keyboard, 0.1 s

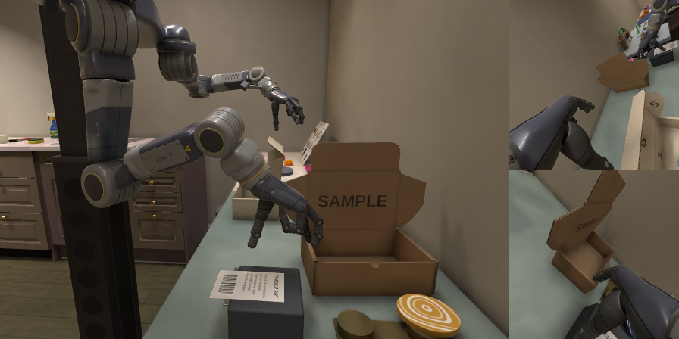R 53 244 496, 0 100 0, 99 0 14, 96, tips 16 -12 123, 23 101 126, 6 106 125, -10 40 66, -21 39 60. L 115 54 1013, 20 97 -17, -59 25 77, 96, tips 15 12 123, 23 -105 125, 6 -106 126, -10 -40 66, -22 -39 60. Base. Camera 357, 0 21 98, 100 1 0

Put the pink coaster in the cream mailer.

R> d14 s17 e2
